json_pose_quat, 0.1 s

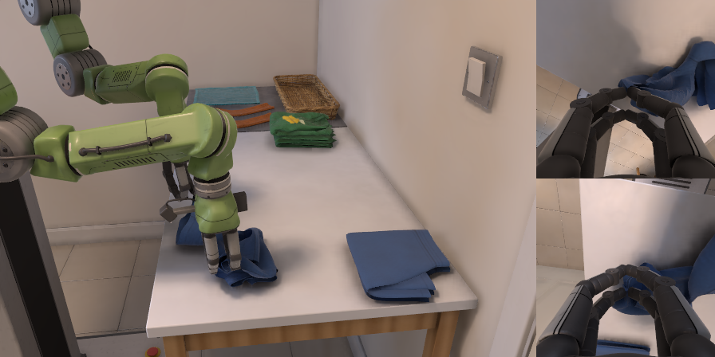R 377 -233 837, 4 1 -100, -15 99 0, 0, tips 19 -4 147, 18 5 147, -18 9 145, -18 -7 145. L 308 -17 868, 5 2 -100, 49 -87 0, 0, tips 19 8 144, 18 -6 142, -18 -5 142, -18 5 142. Base. Camera 383 -891 1336, 10 89 -45, 99 -12 -1
{"right": {"position": [0.377, -0.233, 0.837], "rotation": [0.022, -0.073, 0.997, 0.001], "gripper": 0.000, "thumb": [0.019, -0.004, 0.147], "index": [0.018, 0.005, 0.147], "middle": [-0.018, 0.009, 0.145], "ring": [-0.018, -0.007, 0.145]}, "left": {"position": [0.308, -0.017, 0.868], "rotation": [0.006, -0.967, -0.253, -0.026], "gripper": 0.000, "thumb": [0.019, 0.008, 0.144], "index": [0.018, -0.006, 0.142], "middle": [-0.018, -0.005, 0.142], "ring": [-0.018, 0.005, 0.142]}, "base": [0.000, 0.000, 0.000]}

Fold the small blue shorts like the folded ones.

{"right": {"position": [0.387, -0.234, 0.852], "rotation": [0.027, -0.088, 0.996, 0.002], "thumb": [0.019, 0.026, 0.126], "index": [0.018, -0.036, 0.115], "middle": [-0.018, -0.030, 0.118], "ring": [-0.018, 0.031, 0.118]}, "left": {"position": [0.312, -0.008, 0.880], "rotation": [0.008, -0.966, -0.255, -0.037], "thumb": [0.019, -0.014, 0.130], "index": [0.018, 0.025, 0.122], "middle": [-0.018, 0.025, 0.122], "ring": [-0.018, -0.025, 0.122]}}
